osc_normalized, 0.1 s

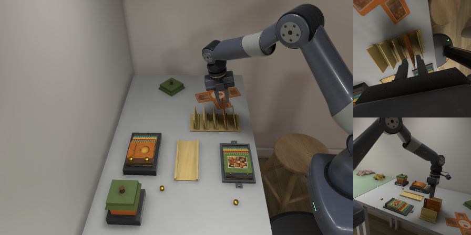R 469 -340 137, -20 -2 -98, -98 -9 20, 24. Base. Camera 475 604 869, 15 -74 -66, -99 -16 -5

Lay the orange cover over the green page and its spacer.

[0.002, -0.002, 0.000, 0.000, 0.000, 0.000, 0.56, 0.000, 0.000, 0.000]
